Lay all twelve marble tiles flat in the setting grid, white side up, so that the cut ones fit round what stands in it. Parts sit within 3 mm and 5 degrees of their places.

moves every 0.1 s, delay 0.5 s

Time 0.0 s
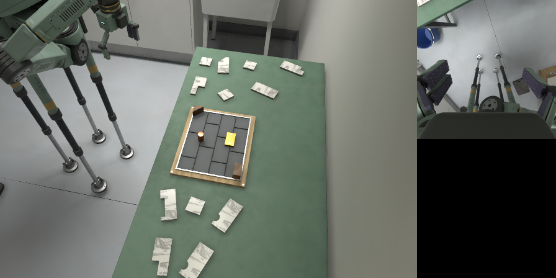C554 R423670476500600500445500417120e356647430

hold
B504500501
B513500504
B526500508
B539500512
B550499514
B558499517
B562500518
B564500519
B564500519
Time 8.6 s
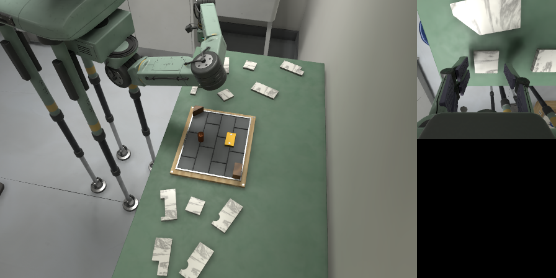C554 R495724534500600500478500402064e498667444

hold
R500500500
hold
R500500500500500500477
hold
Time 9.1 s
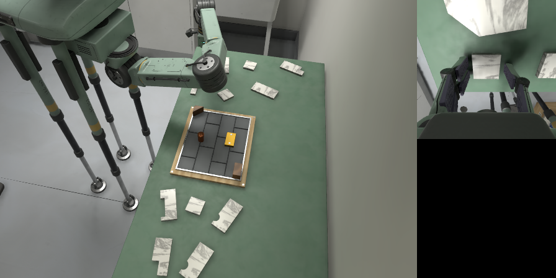C554 R495729534500600500479500402064e499669444

hold
hold
hold
hold
hold
hold
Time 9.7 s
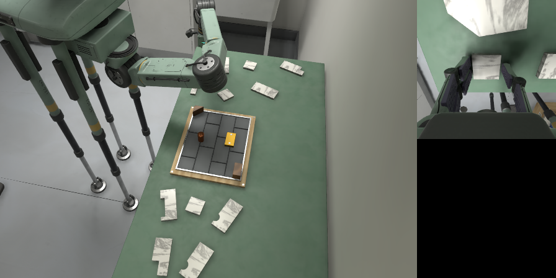C554 R495729534500600500479500402052e499669444

R500497500
R500485499
R500472495
R502467478
R504469459
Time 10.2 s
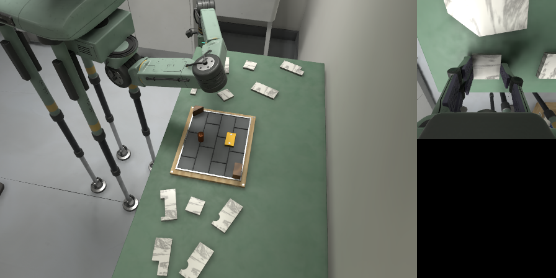C554 R495729534500600500479500402049e499669444

R505480445
R505491439
R506498437
R506500437e451505451
R506501436e445501455
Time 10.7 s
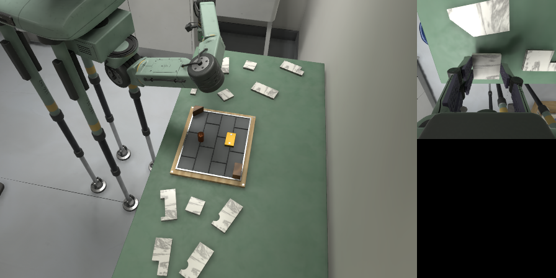C554 R496718528500600500479500402049e496666440

R506501435e440496461
R506501437e443500468
R506500438e442496474
R506500436e446501479
R506500438e452499486
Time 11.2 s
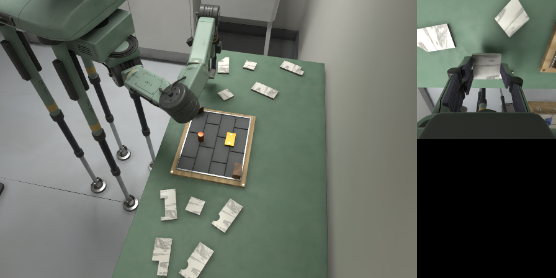C554 R499714492500600501479501402049e470671408

R505500448e460495492
R503500463e473495496
R502500479e487499498
Re496500499
hold
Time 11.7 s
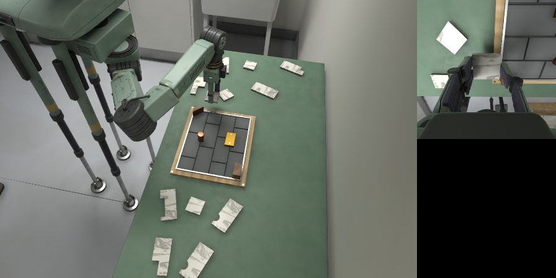C554 R502714463500600501479501402049e446671397

hold
hold
hold
R501512501
R501524501
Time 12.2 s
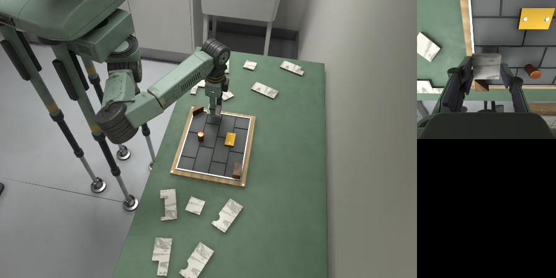C554 R503714449500600500479500402049e433670394

R500525500
R500518500
R500512500
R500508500
R500504500
hold
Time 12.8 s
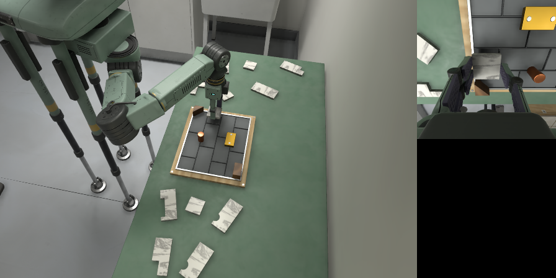C554 R503719449500600500479500402049e434672394

hold
hold
R500500500500500500515
hold
hold
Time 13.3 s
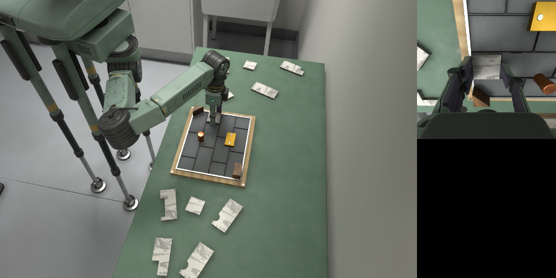C554 R503726449500600500479500402049e434676393

hold
hold
hold
R500491500
R501474501
R513471510500501500500
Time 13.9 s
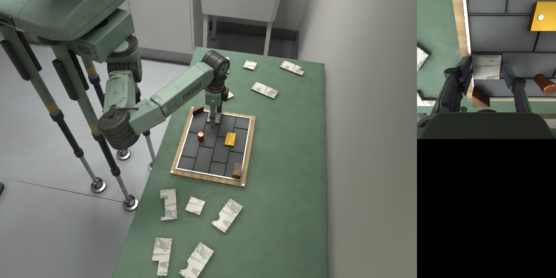C554 R503726449500600500479500402059e434676393

R534485526500504500500
R550500538500508500500
R555506541500511500500
R556508542500513499500
R556509542500513499500
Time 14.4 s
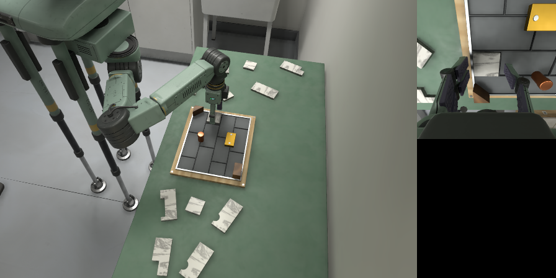C554 R503721449500600500479500402064e434673393

R556509542500513499500
R556508543500513499500
R550508538500511499500
R541507531500507498500
R527505520
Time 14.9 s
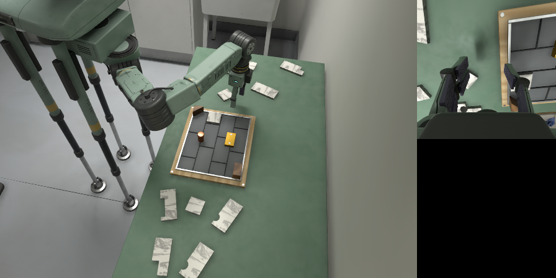C554 R527719467499600500465500406064e462667405

R512502509500501499500
hold
hold
R501509500
R501516501
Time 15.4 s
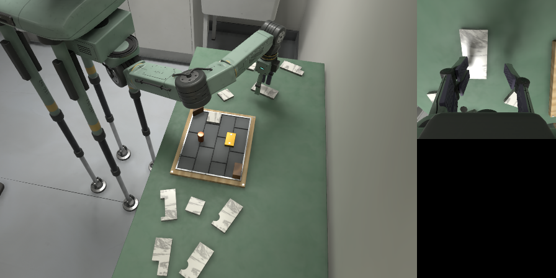C554 R554723487499600500447499415064e488668426

R501515500
R500510500
hold
hold
hold
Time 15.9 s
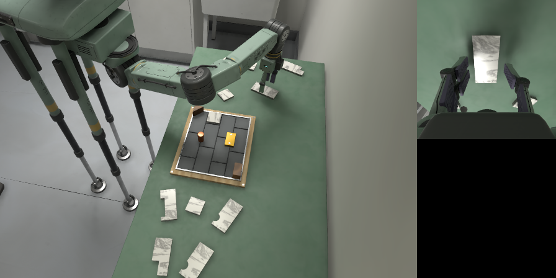C554 R557724490500600500446500416064e490669429

R500500500500500500477
hold
hold
hold
hold
hold
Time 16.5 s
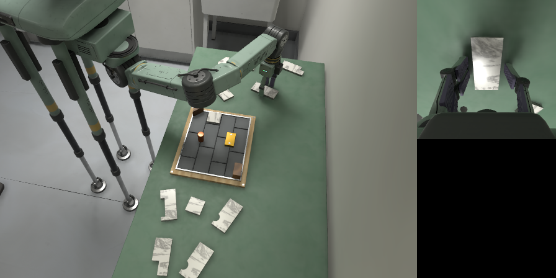C554 R557729490500600500446500416064e491671429

hold
hold
R500497500
R499483499
R496468494500502499500
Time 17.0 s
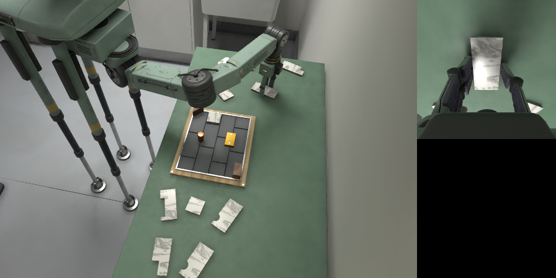C554 R557729490500600500446500416049e491671429

R484464478500507500500e479478485
R472470461500512500500e465479471
R464482449501518501500e455484462
R460492446501523501500e450491460
R459498445500525501500e451505460
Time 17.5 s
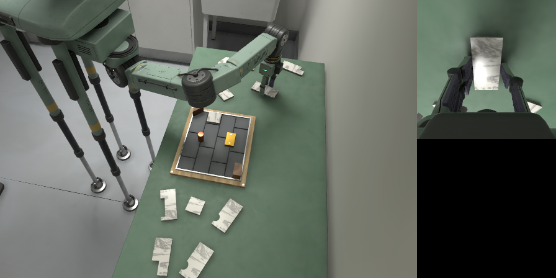C554 R557725489500600500446500416049e489668428

R459500444500525501500e449511463
R459501443500525501500e445507468
R459501444500525502500
R459500445500525501500
R459500443500526501500
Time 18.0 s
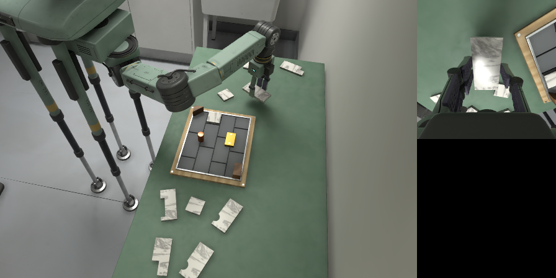C554 R541714467501600500424501435049e466662410

R459500443500526501500
R459500445500525501500
R459500445500523501500
R460500445500521501500
R468500455500514501500
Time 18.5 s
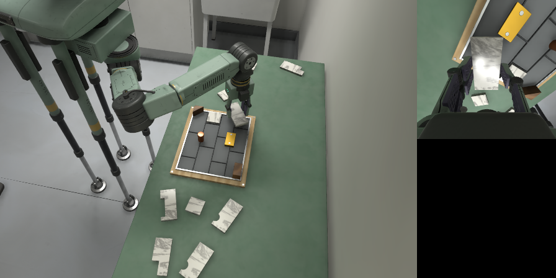C554 R522714441501600500404501471049e442664398

R476500467499506501500
R487500481499502500500
hold
hold
hold
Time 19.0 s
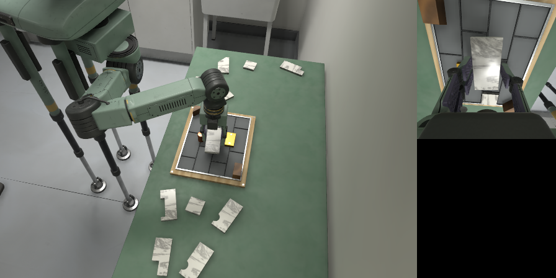C554 R500714411500600501401500515049e412666395

hold
hold
R499512500
R499523500
R500524500
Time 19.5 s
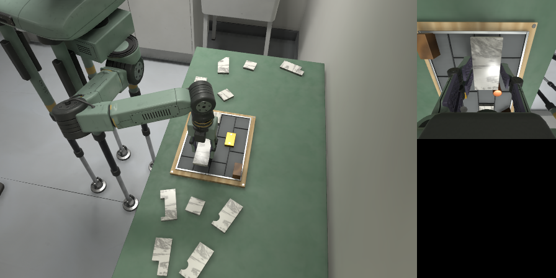C554 R493714402500600500402500521049e404667396

R500518501
R500512500
R500508500
hold
R500501500
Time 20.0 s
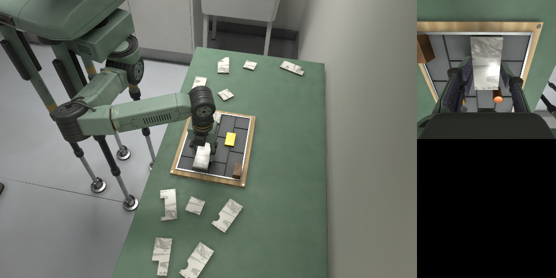C554 R493721402500600501402500521049e404669395

hold
hold
R500500500500500501514
hold
R500500500500500500500
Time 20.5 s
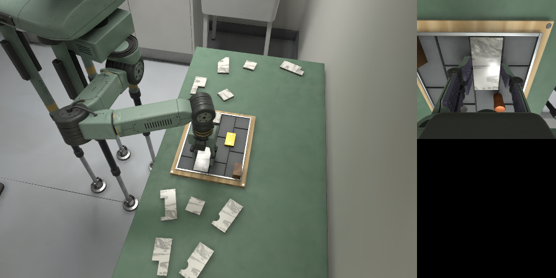C554 R493726402500600500402500521049e403672394

hold
R500498499
R503488493500501500500
R507480483500503500500
R514485465500508500500
R520496448500513500500
